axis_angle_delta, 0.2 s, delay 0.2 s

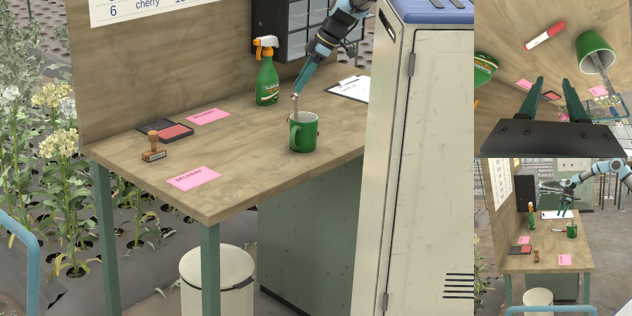R 459 -692 1002, 48 2 -88, -1 100 2, 40. Camera 571 1226 1695, 3 -90 -43, -100 -3 0

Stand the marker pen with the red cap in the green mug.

position: 0.4 -4.7 -2.5; rotation: 0.10 0.47 -0.88 31.7
